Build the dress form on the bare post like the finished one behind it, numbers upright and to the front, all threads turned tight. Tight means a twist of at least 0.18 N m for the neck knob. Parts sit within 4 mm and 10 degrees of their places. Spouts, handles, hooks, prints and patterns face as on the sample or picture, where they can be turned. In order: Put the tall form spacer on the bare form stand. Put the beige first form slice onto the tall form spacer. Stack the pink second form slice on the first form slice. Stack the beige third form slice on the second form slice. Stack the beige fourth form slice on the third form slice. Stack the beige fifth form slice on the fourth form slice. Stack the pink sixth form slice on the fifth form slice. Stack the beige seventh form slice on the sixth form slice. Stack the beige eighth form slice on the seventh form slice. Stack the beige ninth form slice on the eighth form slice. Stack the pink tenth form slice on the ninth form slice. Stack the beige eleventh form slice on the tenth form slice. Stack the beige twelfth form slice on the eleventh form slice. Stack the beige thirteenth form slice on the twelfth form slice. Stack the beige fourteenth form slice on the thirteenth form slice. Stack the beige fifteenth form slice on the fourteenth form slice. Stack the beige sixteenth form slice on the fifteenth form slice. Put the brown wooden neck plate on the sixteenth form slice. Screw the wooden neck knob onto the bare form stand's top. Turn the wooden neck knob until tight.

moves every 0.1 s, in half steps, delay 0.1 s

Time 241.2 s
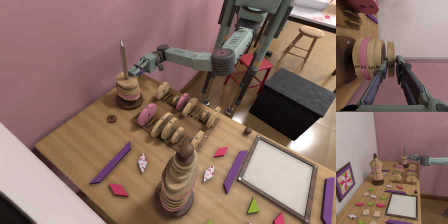C549 R468637429442502418499400499021e567609421

R526498537
R528498534501506493500
R530498527502512483507
R533494514506518473500
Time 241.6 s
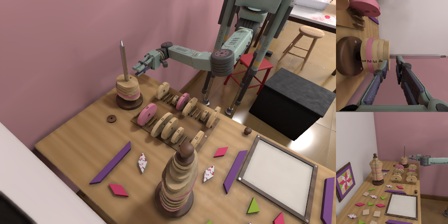C549 R473637436441503419497400499020e567609421

R534494507507524466500
R538494500507530460500e582434466
R541494497508532456500
R545494489509534451500
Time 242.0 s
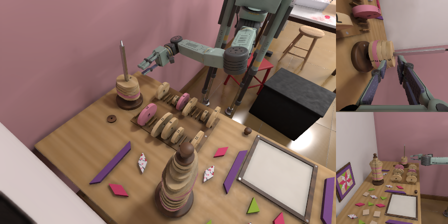C549 R480636438431520430474403498028e579600415

R549496485510536450500
R554498479509536449500
R558498475509536449500
R562500467510538447500e612448510
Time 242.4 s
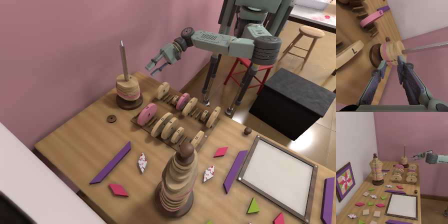C549 R490635436429549450442419503028e603584411

R563502463512536448500e598486505
R566504457512538448500e580502505
R566506457510538450500e554492509
R566510454509536449500
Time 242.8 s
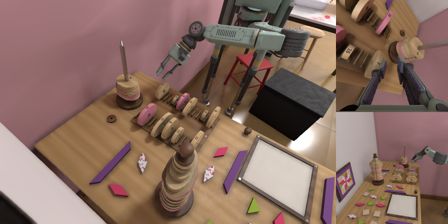C549 R504635428442576472419444517028e623578412

R566512454510536447500
R563514455510538447500
R562514456510536450500
R556518459508532453500
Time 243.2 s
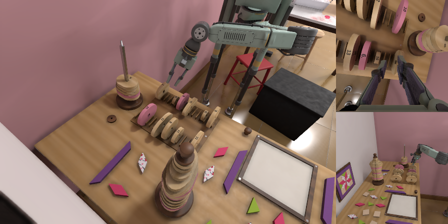C549 R517637419467594490411473536028e627576414

R548520462507528460500e467496497
R540520468504524466500
R531518474503518473500
R518518486
